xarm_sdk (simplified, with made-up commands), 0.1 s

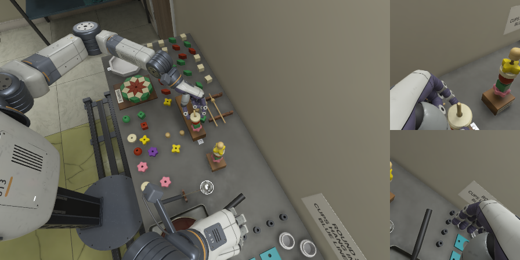R 574 -199 278, 0 0 -100, 98 20 0, 70, tips 15 5 124, 21 89 126, 4 90 126, -12 90 121, -28 92 108. L 600 178 148, -2 -56 -83, -100 5 -1, 23, tips 16 -19 124, 15 -70 125, 7 -44 68, -10 -42 60, -22 -40 54. Camera 536 -194 773, 7 44 -89, 98 -18 -1
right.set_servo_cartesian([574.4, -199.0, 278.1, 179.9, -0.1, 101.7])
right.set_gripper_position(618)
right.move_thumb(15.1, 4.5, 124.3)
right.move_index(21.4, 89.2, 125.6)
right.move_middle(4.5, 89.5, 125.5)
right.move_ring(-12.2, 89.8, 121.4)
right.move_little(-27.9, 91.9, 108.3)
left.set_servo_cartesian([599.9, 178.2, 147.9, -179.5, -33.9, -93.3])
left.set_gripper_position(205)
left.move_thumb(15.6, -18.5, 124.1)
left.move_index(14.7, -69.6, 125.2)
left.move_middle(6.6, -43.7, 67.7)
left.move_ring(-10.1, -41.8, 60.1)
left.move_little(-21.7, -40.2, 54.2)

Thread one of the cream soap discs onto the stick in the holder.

right.set_servo_cartesian([574.3, -199.1, 278.1, 179.9, -0.1, 101.6])
right.set_gripper_position(620)
right.move_thumb(15.2, 4.6, 125.0)
right.move_index(21.4, 89.4, 125.6)
right.move_middle(4.5, 89.7, 125.5)
right.move_ring(-12.1, 90.0, 121.4)
right.move_little(-27.8, 91.9, 108.3)
left.set_servo_cartesian([605.6, 174.6, 145.9, -179.5, -33.9, -93.4])
left.set_gripper_position(70)
left.move_thumb(15.7, -23.7, 123.3)
left.move_index(15.2, -64.5, 124.3)
left.move_middle(6.6, -43.8, 67.5)
left.move_ring(-10.1, -41.8, 60.3)
left.move_little(-21.4, -40.2, 54.1)
